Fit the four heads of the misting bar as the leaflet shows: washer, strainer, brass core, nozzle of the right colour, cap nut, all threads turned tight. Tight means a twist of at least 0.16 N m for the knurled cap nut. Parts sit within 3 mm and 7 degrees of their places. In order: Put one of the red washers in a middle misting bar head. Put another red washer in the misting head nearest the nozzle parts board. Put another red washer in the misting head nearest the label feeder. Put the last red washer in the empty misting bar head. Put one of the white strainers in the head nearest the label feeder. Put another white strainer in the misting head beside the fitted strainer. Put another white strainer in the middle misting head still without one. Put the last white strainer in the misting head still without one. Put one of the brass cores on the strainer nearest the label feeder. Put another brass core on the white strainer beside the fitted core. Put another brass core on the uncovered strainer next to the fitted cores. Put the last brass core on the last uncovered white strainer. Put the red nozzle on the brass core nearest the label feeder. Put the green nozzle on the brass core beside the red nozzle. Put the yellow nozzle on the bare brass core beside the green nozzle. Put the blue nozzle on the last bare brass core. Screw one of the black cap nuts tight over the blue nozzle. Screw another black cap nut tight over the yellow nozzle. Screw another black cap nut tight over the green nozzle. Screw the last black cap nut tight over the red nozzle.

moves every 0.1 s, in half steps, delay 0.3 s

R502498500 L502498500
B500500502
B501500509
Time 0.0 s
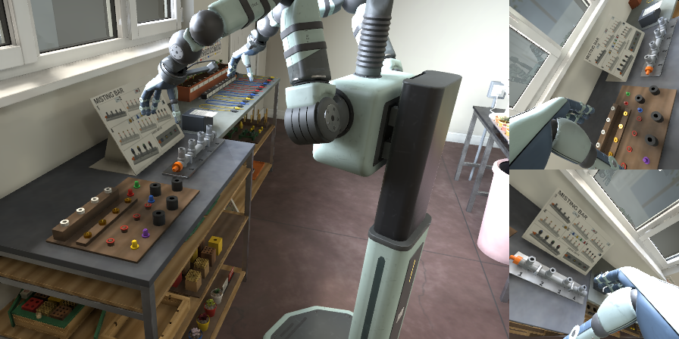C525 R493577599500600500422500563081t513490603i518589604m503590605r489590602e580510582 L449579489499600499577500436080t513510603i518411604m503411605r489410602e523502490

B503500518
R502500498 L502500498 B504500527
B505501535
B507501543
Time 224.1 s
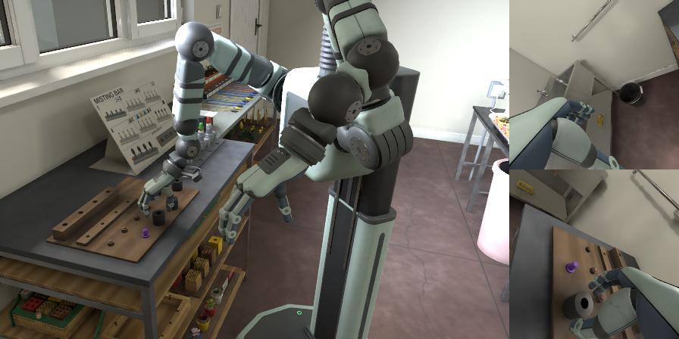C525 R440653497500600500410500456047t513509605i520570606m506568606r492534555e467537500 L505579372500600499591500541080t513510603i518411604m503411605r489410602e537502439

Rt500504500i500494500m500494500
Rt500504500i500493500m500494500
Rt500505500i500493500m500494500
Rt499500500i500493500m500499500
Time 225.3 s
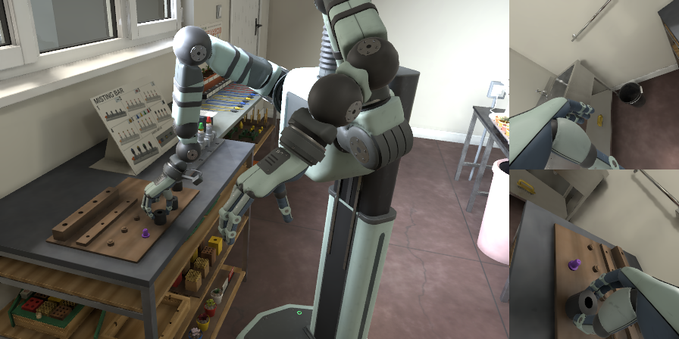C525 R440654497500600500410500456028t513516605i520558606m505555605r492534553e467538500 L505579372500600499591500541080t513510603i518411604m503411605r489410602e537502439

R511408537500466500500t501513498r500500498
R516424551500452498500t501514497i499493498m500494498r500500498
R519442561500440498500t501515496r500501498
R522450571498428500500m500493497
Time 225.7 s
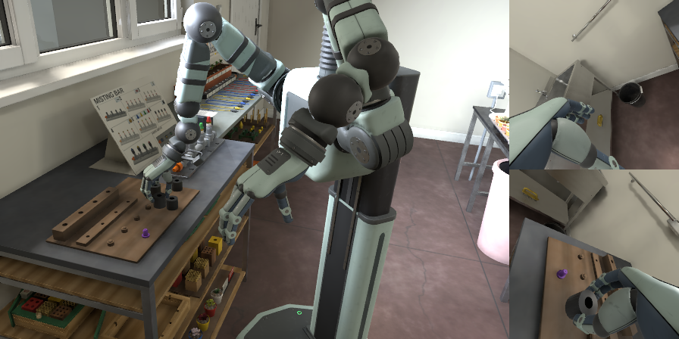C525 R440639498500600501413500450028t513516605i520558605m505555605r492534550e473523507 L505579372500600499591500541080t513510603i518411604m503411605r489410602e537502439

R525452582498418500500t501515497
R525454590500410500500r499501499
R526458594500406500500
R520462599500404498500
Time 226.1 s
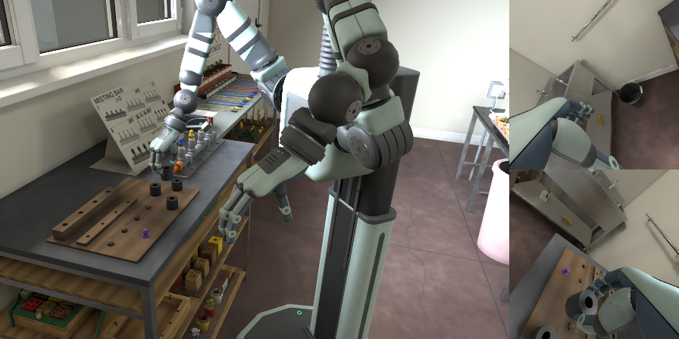C525 R444624511500600500443500418027t513517604i520558605m505555605r492535548e476512535 L505579372500600499591500541080t513510603i518411604m503411605r489410602e537502438

R514468603502404498500
R506476604502404500500
R500480606502404500500
R497488609504406498500
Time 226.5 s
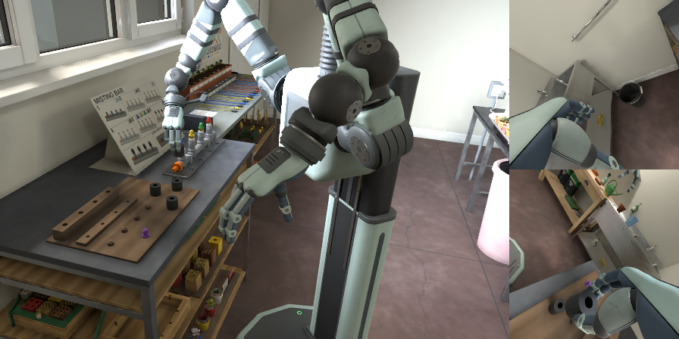C525 R449615532499600499510499400027t513517604i520558605m505555605r491535547e480512551 L505579372500600499591500541080t513510603i518411604m503411605r489410602e537502438

R491494609504408500500
R486500605502412500500
R484506602502422500500
R481516594504440500500
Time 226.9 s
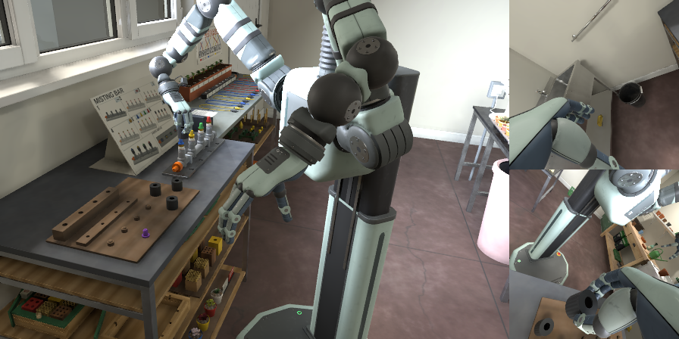C525 R449610555500600499573500432027t513517604i520558605m505555605r491535547e473517551 L505579372500600499591500541080t513510603i518411604m503411605r489410602e537502438

R480524582504462500500
R481530564502480500500
R486532547500490500500e481546534
R492528531e484542525
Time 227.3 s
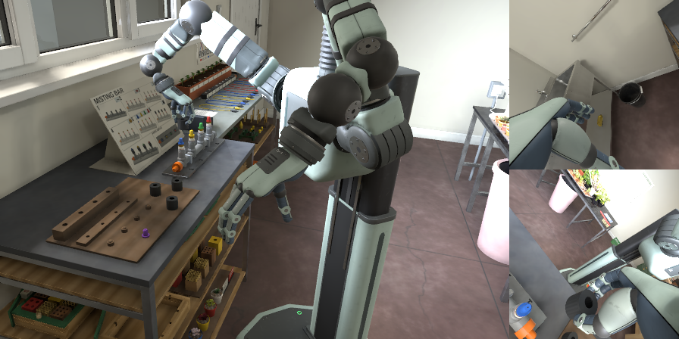C525 R446612577500600499598500483027t513517604i520558605m505555605r491535547e462528545 L505579372500600499591500541080t513510603i518411604m503411605r489410602e537502438

R497520512e491526511
R500512502
R502504498
hold
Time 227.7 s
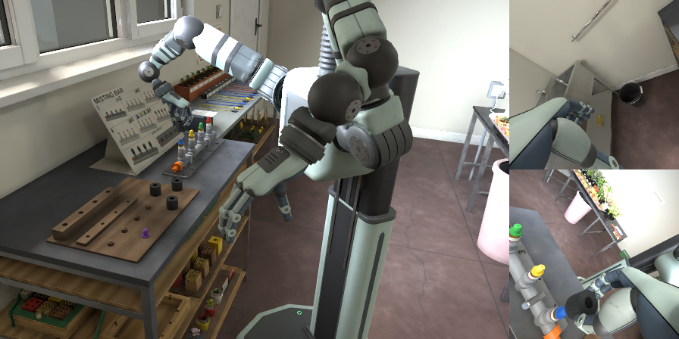C525 R442619588501600499600499493027t513517604i520558605m505555605r491535547e458538551 L505579373500600499591500541080t513510603i518411604m503411605r489410602e537502439

hold
hold
hold
hold
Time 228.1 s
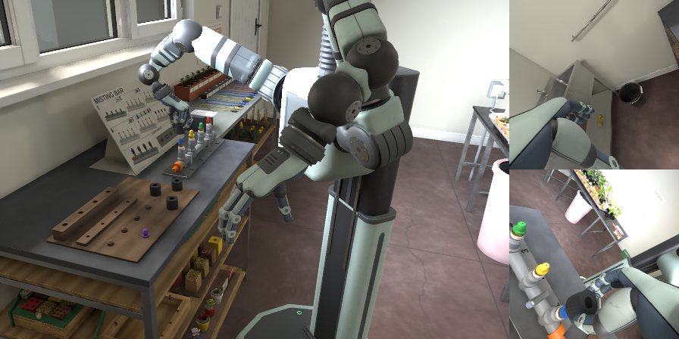C525 R441621588500600500600500492027t513517604i520558605m505555605r491535547e457540552 L505579372500600499591500541080t513510603i518411604m503411605r489410602e537502438

R504496496
hold
R504498498
hold
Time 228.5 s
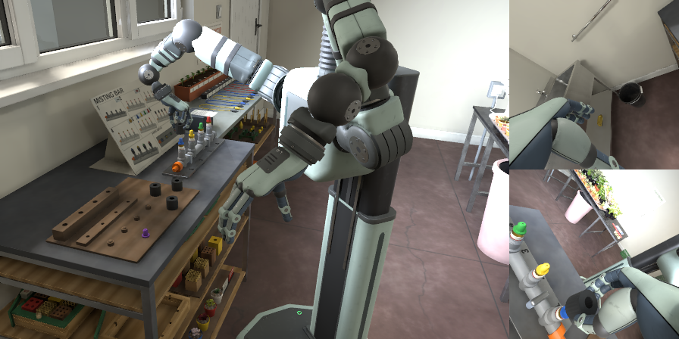C525 R441621588500600500600500492027t513517604i520558605m505555605r491535547e457540552 L505579372500600499591500541080t513510603i518411604m503411605r489410602e537502439

hold
R504508496
R503520492
R504530494
R504534496
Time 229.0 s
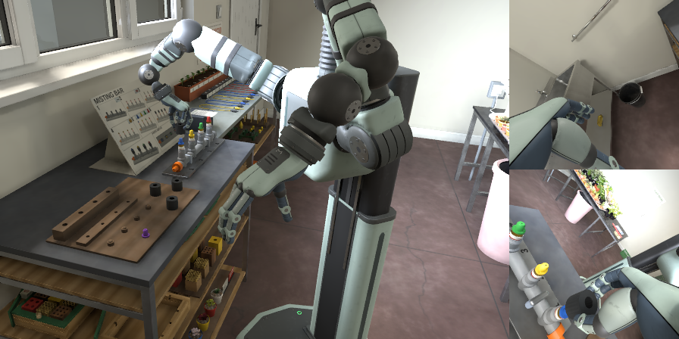C525 R442621588500600500600500492027t513517604i520558605m505555605r491535547e457540551 L505579372500600499591500541080t513510603i518411604m503411605r489410602e537502439

R504532498
R504530500
R504528500
R502524500
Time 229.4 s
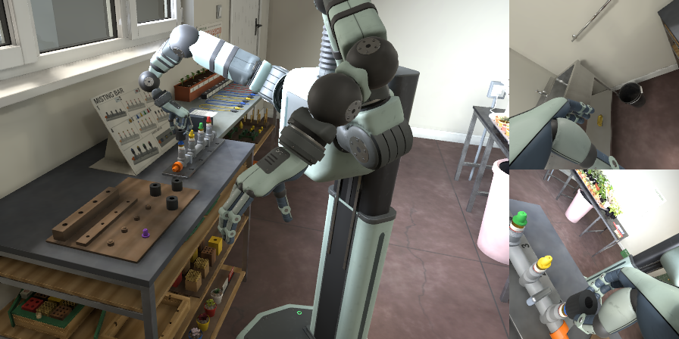C525 R442627587500600500600500492027t513517604i520558605m505555605r491535547e455544550 L505579372500600499591500541080t513510603i518411604m503411605r489410602e537502439

R502520500
R504514500
R504506498
R500502500502500502500
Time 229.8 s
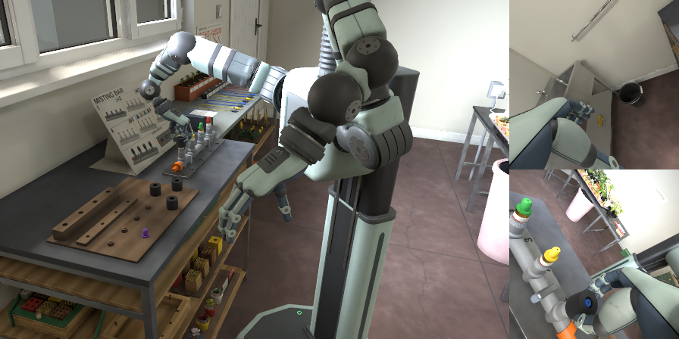C525 R442634587500600500600500492027t513517604i520558605m505555605r491535547e453549550 L505579372500600499591500541080t513510603i518411604m503411605r489410602e537502439

hold
hold
R500502500500526500500
R500502500500556500500
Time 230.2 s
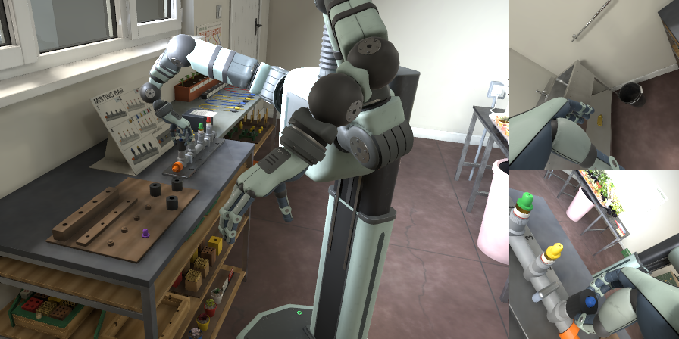C525 R442636587500600500600500492027t512518604i520558605m505556605r491535547e453550550 L505579372500600499591500541080t513510603i518411604m503411605r489410602e537502439

R500502502500582502500
R500502500500600502500
R500504500500608500500
R500504498500610500500t504514497i499491498r500501500
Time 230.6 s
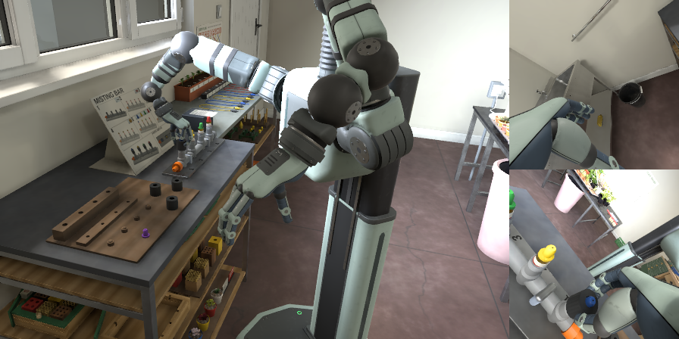C525 R442636586500600501596500472027t512518604i520558605m505556605r491535547e456548559 L505579372500600499591500541080t513510603i518411604m503411605r489410602e537502438

R502504498500610500500
R502504498498608500500e564472551
R502504498500610500500
R504504498500610500500i499493499m500494499e524468502
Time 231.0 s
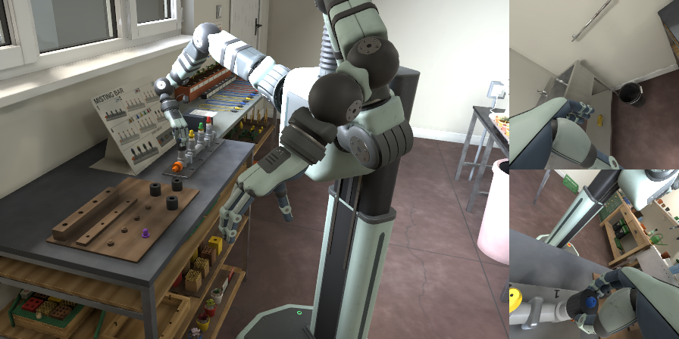C525 R441635587500600501548501412027t512518604i520558605m505556605r491536547e469544580 L505579372500600499591500541080t513510603i518411604m503411605r489410602e537502438

R504504500500610500500e490472473
R504502500498610500500e483470463
R504502498498610500500e487470461
R504502498500610500500
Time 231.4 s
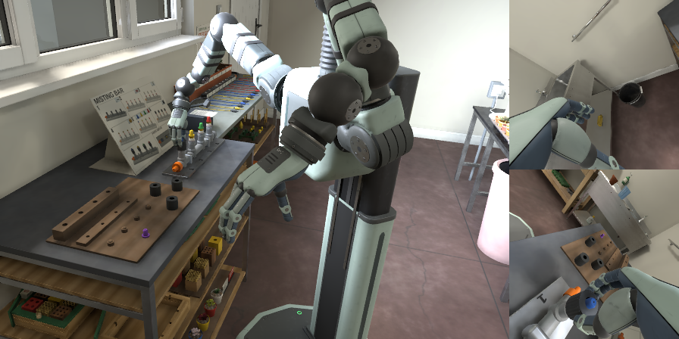C525 R441636587500600501469501405027t512516604i520557605m505555605r491536547e480536586 L505579373500600499591500541080t513510603i518411604m503411605r489410602e537502438

R506502498500610500500t506516497
R506502498500608502500
R506502496500598502500
R506502496500588500500
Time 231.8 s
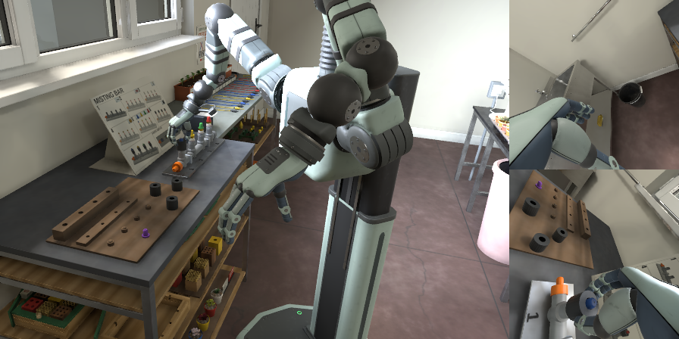C525 R441636588500600501409501459027t511516604i520556605m506555605r491536547e477529577 L505579372500600499591500541080t513510603i518411604m503411605r489410602e537502438

R504504494498584500500e468488424
R504504494498584500500e477490440
R503504492500584500500e485498461
R504504494500586500500t507516497e474510452
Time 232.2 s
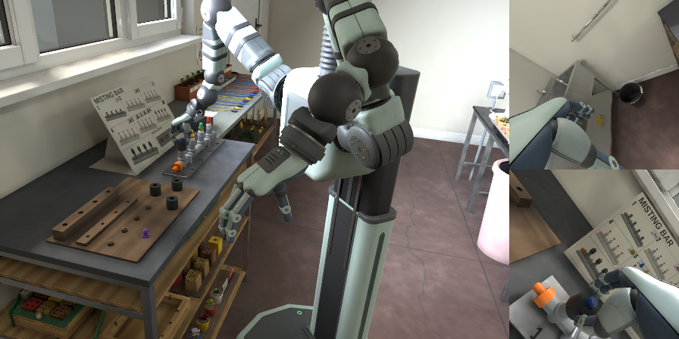C525 R441636588500600501405500531027t511516604i520557606m506555606r491536547e474523565 L505579372500600499591500541080t513510603i518411604m503411605r489410602e537502438

R502502494500590500500
R500502494500594500500i498492498m499492497
R500504494500602502500
R498504494502608502500
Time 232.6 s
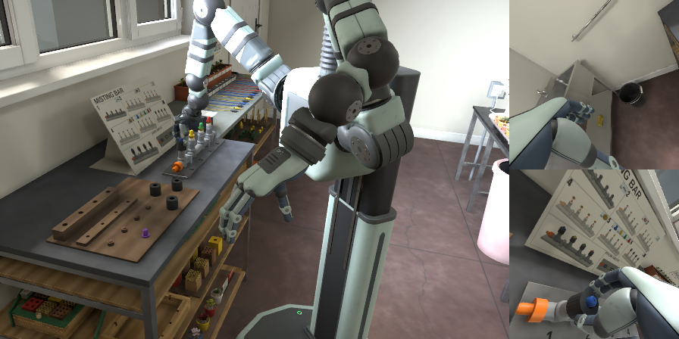C525 R442636588500600500442500582027t512517604i520558606m506556606r491536547e470522554 L505579373500600499591500541080t513510603i518411604m503411605r489410602e537502438

R498502496500608500500
R498504496500608500500
R498504496500608500500e481544544
R498502498500610502500t503514497m500493498
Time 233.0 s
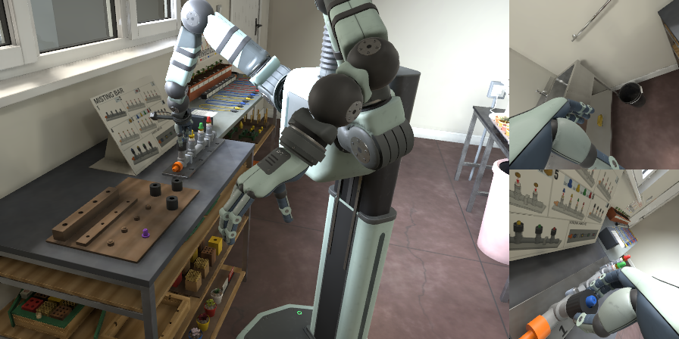C525 R443636588500600501514499599027t513517604i519558606m505556606r491536547e463527545 L505579372500600499591500541080t513510603i518411604m503411605r489410602e537502438

R496504500500610502500
R498504500502610500500
R498504500502608500500
R498504500500602502500
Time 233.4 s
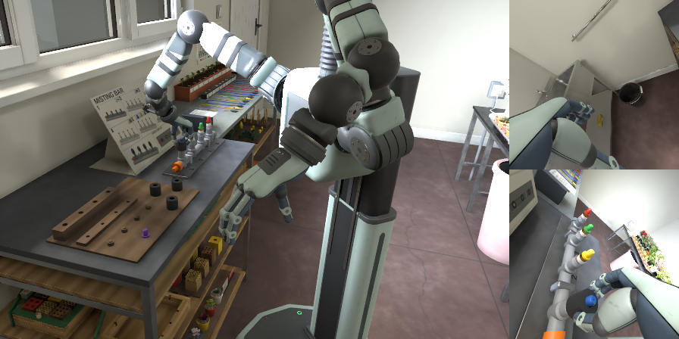C525 R443636587500600500582500557027t514518604i519559606m505556606r491536547e460535553 L505579372500600499591500541080t513510603i518411604m503411605r489410602e537502438

R500504502500584502500
R500504502500558500500
R502504502500526500500t501514497
R502504502500508500500
